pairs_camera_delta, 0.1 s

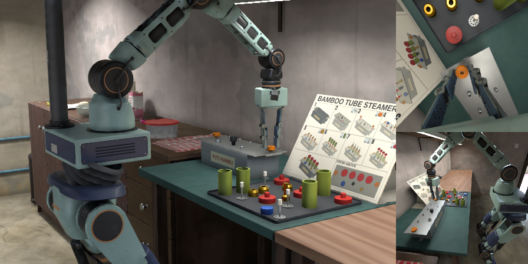R 245 33 1967, 1 98 17, -96 6 -28, 30. Base. Camera 1283, -1 -98 -17

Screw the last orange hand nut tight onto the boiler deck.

position x=+0 y=+1 z=+0 rotation rx=-0.3 ry=+16.2 rz=+3.3 grip=-6 | base forward=+0 left=+0 turn_left=+0.0
